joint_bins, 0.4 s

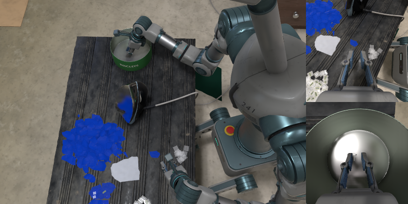R joints 27 10 45 96 15 -85 152, 446 -563 25, 37 -12 -92, -28 -96 1, 24. L joints 19 19 -19 123 51 -80 133, 414 49 110, 14 -69 -71, -98 -20 0, 19. Torso joints 87. Base. Camera 495 368 1323, -7 -44 -90, -97 24 -4

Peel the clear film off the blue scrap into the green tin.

128 129 130 147 129 108 131 65 128 128 128 128 128 128 128 64 128 128 128 128
